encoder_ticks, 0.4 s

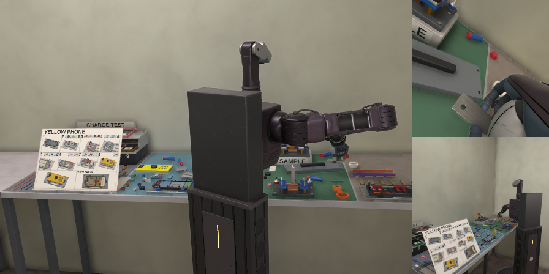R joints 95 44 -112 111 51 -55 72, 520 -113 65, -3 -1 -100, 98 20 -3, 11, tips 14 23 91, 14 56 91, 5 38 53, -8 34 48, -18 34 44. Torso joints 613. Base. Camera -1128 -809 669, 73 63 -26, 64 -76 -5
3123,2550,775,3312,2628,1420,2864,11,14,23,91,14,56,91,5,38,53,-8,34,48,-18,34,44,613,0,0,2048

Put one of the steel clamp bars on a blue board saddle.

3139,2519,779,3323,2629,1313,3005,0,15,33,86,17,46,87,5,37,53,-8,34,48,-17,33,44,615,0,0,2048
